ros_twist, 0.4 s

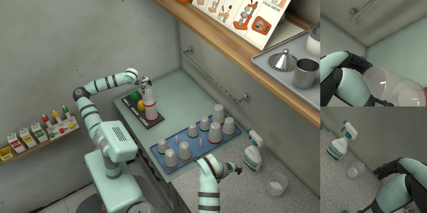R 410 -297 439, 0 0 -100, 100 0 0, 81, tips 13 -10 103, 18 89 104, 3 90 105. L 438 506 282, 0 -1 -100, -86 -51 0, 57, tips 12 -4 105, 18 -73 105, 3 -73 105. Base. Camera 5 -737 1478, 26 64 -72, 87 -48 -12

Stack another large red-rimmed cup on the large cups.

right_twist: {linear: {x: 0.000, y: 0.000, z: 0.000}, angular: {x: 0.00, y: 0.00, z: 0.00}}
right_gripper: {position: 0.081}
right_thumb: {thumb_x: 0.000, thumb_y: 0.000, thumb_z: 0.000}
right_index: {index_x: 0.000, index_y: 0.000, index_z: 0.000}
right_middle: {middle_x: 0.000, middle_y: 0.000, middle_z: 0.000}
left_twist: {linear: {x: -0.002, y: 0.024, z: -0.009}, angular: {x: -0.01, y: 0.00, z: 0.03}}
left_gripper: {position: 0.042}
left_thumb: {thumb_x: 0.000, thumb_y: 0.000, thumb_z: 0.000}
left_index: {index_x: 0.000, index_y: 0.000, index_z: 0.000}
left_middle: {middle_x: 0.000, middle_y: 0.000, middle_z: 0.000}
cmd_vel: {linear: {x: 0.000, y: 0.000}, angular: {z: 0.000}}
